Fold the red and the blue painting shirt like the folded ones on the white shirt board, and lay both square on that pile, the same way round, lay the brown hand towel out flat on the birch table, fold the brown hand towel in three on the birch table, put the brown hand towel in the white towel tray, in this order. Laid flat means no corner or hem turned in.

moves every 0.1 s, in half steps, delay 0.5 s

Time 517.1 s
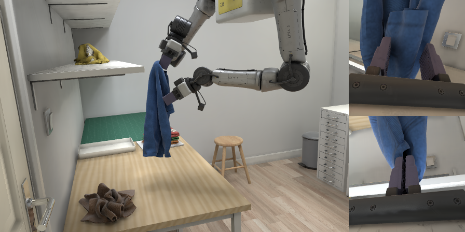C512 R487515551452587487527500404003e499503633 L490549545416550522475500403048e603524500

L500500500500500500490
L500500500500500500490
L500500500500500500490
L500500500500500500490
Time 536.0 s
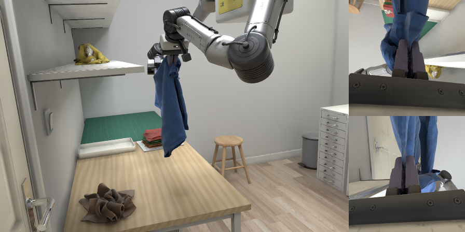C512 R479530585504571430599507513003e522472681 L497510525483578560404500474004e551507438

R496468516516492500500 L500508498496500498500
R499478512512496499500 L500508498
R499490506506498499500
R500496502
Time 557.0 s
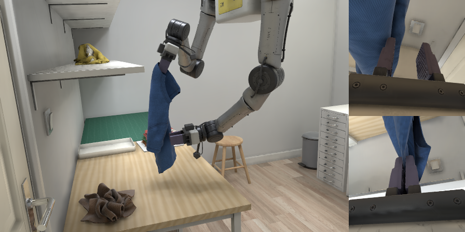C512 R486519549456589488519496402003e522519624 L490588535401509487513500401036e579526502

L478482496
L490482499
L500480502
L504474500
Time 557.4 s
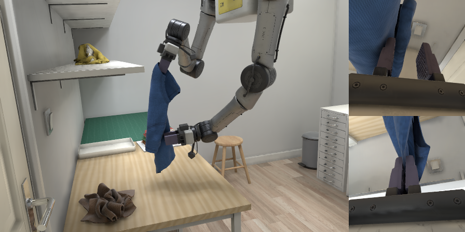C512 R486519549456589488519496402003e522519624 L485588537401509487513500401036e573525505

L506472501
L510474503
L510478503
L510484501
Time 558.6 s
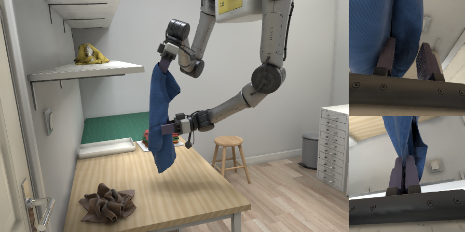C512 R486519549456589488519496402003e522519624 L483577537401509487513500401036e582526503

L496500502
L496500502500500500464
L496500502
L496500502
hold
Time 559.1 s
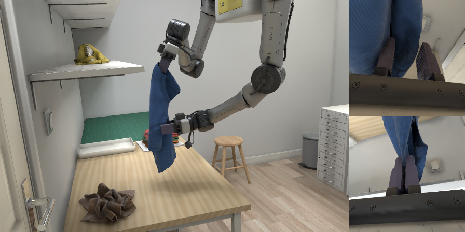C512 R486519549456589488519496402003e522519624 L482576537401509487513500401036e582526503

hold
hold
hold
hold
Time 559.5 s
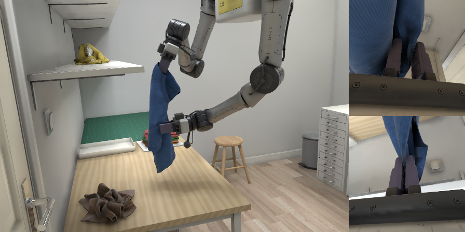C512 R486519549456589488519496402003e522519624 L481576537401509487513500401015e581526503

hold
hold
hold
hold
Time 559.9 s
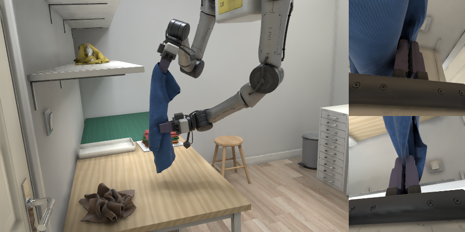C512 R486519549456589488519496402003e522519624 L481576537401509487513500401003e581526503

hold
hold
hold
hold
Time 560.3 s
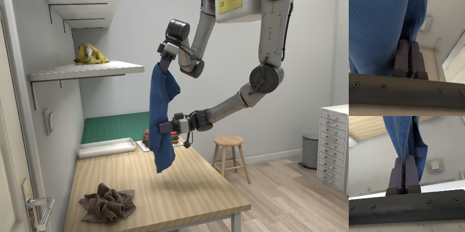C512 R486519549456589488519496402003e522519624 L481576537401509487513500401003e581526503

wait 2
Le489502487
Le484504478
R498502500502498500500 L501500492496502500500
R498504502506494503500 L503500486492504495500
R498504502508488505500 L507500475489506493500
R496506502511482507500 L509498467483506490500
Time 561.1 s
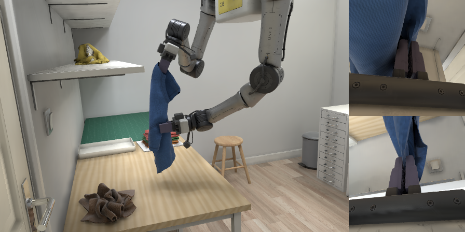C512 R486519549456589488519496402003e522519624 L481576537401509487513500401003e581526503

R494510501513478507500 L510498461479508486500
R494510501515478508500e474484518 L510498457477510486500
R494510501515476508500 L510496455477510486500
R492510501515474510500 L510494457477510486500
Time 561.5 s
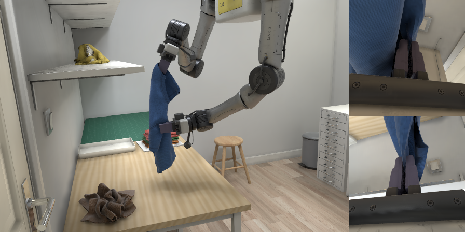C512 R486519549455589489521498402003e521519624 L481576536401510488512497401003e580527499

R494510503515476510500 L512494459475510486500
R494510503517476510500 L510492459475510486500
R494510501517476508500 L510488461477510486500
R494510501515476508500 L510484463477510486500
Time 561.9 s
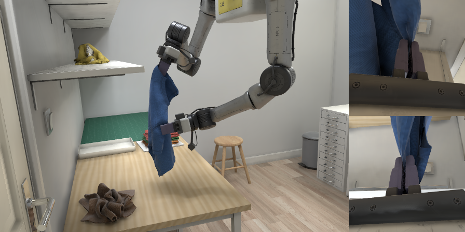C512 R485521550452587490536509407003e517516628 L484576528402518492504482402003e588527493

R494510503515476510500 L510480463477508486500e538492526
R494510503513478507500 L507478467477508488500e521498474
R494508501513480507500 L507476467477510488500e504502422
R494508499515478508500 L507476467477510486500
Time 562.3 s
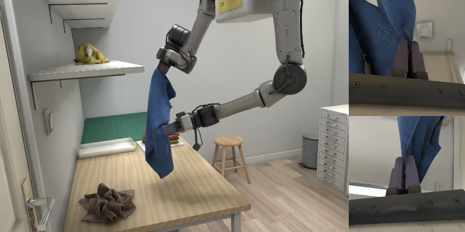C512 R483524550448585491551523417003e512512631 L486575518404528496494465407003e597526490

R494510501515476510500 L509476471475510486500
R492510503515476510500 L507472473475510486500
R494510503515476508500 L507470471477510484500
R494510501515476508500 L507468471477512484500
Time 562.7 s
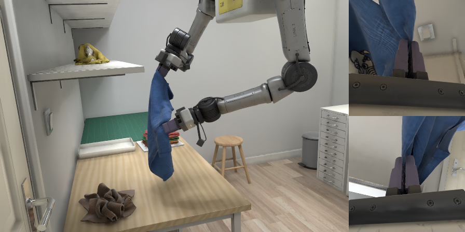C512 R482526551445583491563535431003e509510634 L488570510407537497484451414003e605525492

R494510501515474510500 L507466475475512486500
R494510503517474510500 L506466477475510486500
R492510503517476510500 L504464480477510486500
R492510501515476508500 L502462482477510486500
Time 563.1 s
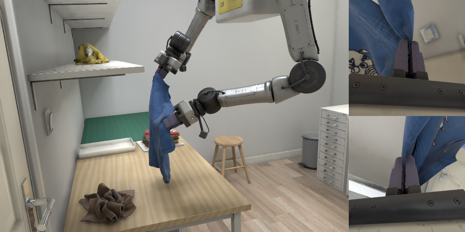C512 R480528551441580491571547447003e506507636 L490565503411546496472439426003e603524472

R494510503515476508500e483482510 L503462486477510484500
R494510503515476510500e483482508 L503460490475510484500
R494510501515476510500e487484509 L501460490475510486500
R494510501515476510500e487484509 L501460490477510486500
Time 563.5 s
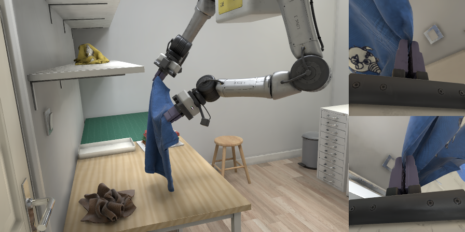C512 R479530552437577489576557468003e503504638 L491557498417555494458431441003e599521458

R494510503515476508500 L501460492477510486500
R494510501515478508500 L501460494479508486500
R496508502511482507500 L500466496483506488500
R496506502508486505500 L500474498487506493500
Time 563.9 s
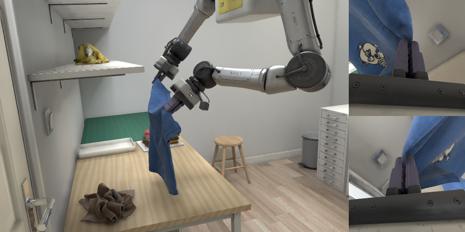C512 R477533552435574486576565489003e499500640 L492548494423563490446427457003e593519450

R498504502506492503500 L500484500492504495500
L498494500496502498500
hold
L500500500
